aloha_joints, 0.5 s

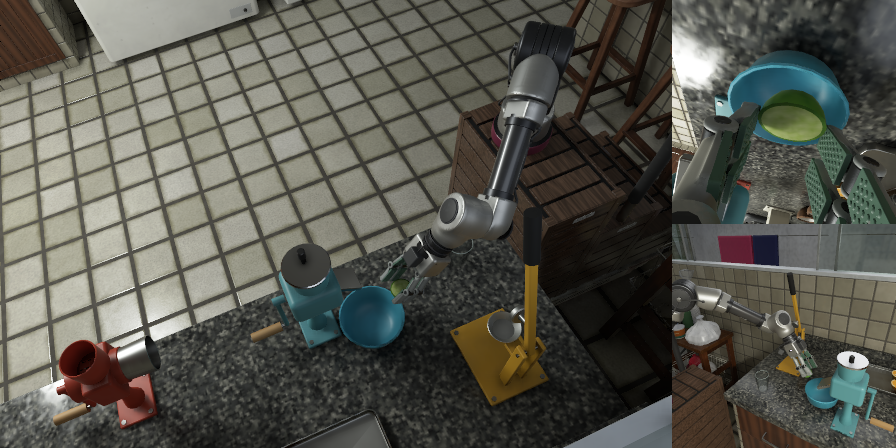R joints -44 32 90 -42 38 73, 887 321 158, 59 0 -81, -1 100 0, 50. Camera 1113 771 1220, -13 -53 -84, -92 38 -10
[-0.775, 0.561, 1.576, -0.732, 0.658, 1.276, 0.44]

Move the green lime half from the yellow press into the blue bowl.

[-0.752, 0.626, 1.538, -0.750, 0.625, 1.282, 0.43]
